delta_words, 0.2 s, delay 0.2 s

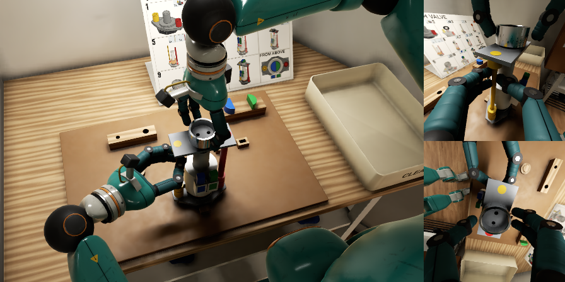R 13 521 429, 0 100 0, -56 0 83, 58, tips 0 -38 146, 12 37 147, -12 37 147. L -37 593 412, 65 21 73, 75 0 -67, 2, tips 0 10 145, 12 -9 147, -12 -10 147. Base. Camera 770, 4 79 61, 100 -6 0

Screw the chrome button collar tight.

R left 1 down 1 near 1 tipaway 0 close 10t500505500i500495500m500495500 L right 0 tipaway 0 close 2t500480490i500517492m500517492
